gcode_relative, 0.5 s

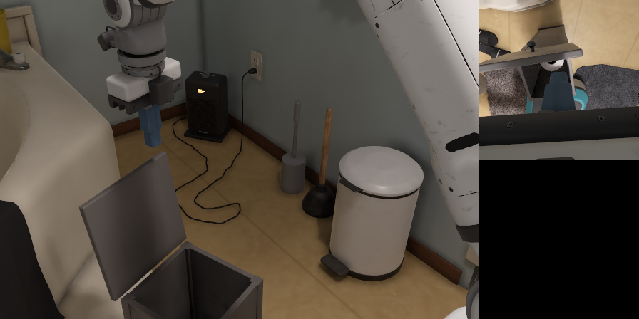R 640 85 818, -1 -1 -100, 27 -96 1, 0. Camera -17 388 1251, 67 -49 -56, -59 -81 0

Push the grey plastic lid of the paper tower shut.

G91 G1 X35.5 Y56.3 Z-24.3 A0.5 B0.1 C2.9 S0.0
